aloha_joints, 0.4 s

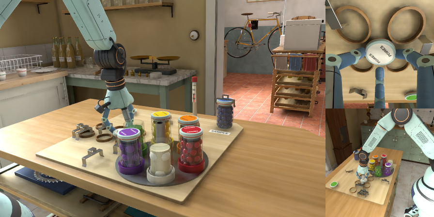R joints -7 36 107 -2 25 -52, 516 59 33, 14 1 -99, 49 87 8, 48, tips 0 -37 146, 30 22 146, -20 11 143. Torso joints 318. Base. Camera -143 -511 366, 81 51 -30, 52 -85 -4
[-0.116, 0.624, 1.861, -0.039, 0.440, -0.906, 0.34, 0.000, -0.037, 0.146, 0.030, 0.022, 0.146, -0.020, 0.011, 0.143, 0.318, 0.000, 0.000, 0.000]

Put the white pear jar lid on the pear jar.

[-0.116, 0.610, 1.863, -0.040, 0.451, -0.907, 0.27, 0.000, -0.032, 0.145, 0.028, 0.012, 0.145, -0.026, 0.015, 0.145, 0.318, 0.000, 0.000, 0.000]
